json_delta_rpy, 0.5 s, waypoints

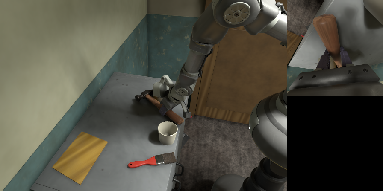R 510 52 929, 38 -19 -90, 43 90 -1, 34. Camera 267 721 1605, 36 -68 -64, -89 -45 -3

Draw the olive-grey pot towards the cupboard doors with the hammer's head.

{"arm": {"position": {"x": -0.3, "y": 2.8, "z": 4.6}, "rotation": {"roll": -0.2, "pitch": 0.0, "yaw": 3.2}, "grip": 0.26}}
